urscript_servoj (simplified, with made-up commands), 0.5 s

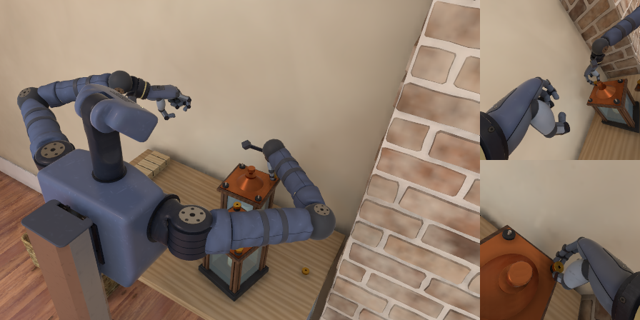R joints 83 49 -84 101 56 -64 50, 620 -198 1073, 5 1 -100, 99 14 5, 17, tips 13 31 124, 25 62 125, 7 64 125, -10 42 56, -22 41 51. L joints 98 66 -73 128 83 -46 27, 480 116 1281, 33 -34 -88, -62 63 -47, 18, tips 17 -24 106, 17 -70 108, 6 -44 74, -10 -40 66, -21 -39 60. Torso joints 780. Base. Camera -450 -606 1994, 71 36 -61, 51 -86 7
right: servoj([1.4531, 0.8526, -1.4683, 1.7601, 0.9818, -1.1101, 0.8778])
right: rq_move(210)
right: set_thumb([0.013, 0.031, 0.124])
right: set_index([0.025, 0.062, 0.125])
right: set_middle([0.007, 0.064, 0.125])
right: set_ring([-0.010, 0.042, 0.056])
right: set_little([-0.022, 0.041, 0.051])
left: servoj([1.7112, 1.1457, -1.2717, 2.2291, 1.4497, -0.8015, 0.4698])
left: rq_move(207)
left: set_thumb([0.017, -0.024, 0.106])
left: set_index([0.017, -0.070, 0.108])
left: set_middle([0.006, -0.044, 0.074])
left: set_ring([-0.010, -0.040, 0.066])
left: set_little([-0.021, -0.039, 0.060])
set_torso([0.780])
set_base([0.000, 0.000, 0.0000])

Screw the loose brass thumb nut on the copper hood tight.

right: servoj([1.4594, 0.8095, -1.4812, 1.7783, 0.8851, -1.2438, 1.1109])
right: rq_move(251)
right: set_thumb([0.022, 0.065, 0.108])
right: set_index([0.021, 0.045, 0.118])
right: set_middle([0.005, 0.045, 0.116])
right: set_little([-0.021, 0.041, 0.052])
left: servoj([1.7070, 1.1492, -1.2736, 2.2329, 1.4450, -0.7970, 0.4708])
left: set_thumb([0.017, -0.023, 0.106])
left: set_index([0.017, -0.071, 0.108])
left: set_middle([0.007, -0.043, 0.074])
left: set_little([-0.021, -0.039, 0.059])
set_torso([0.782])
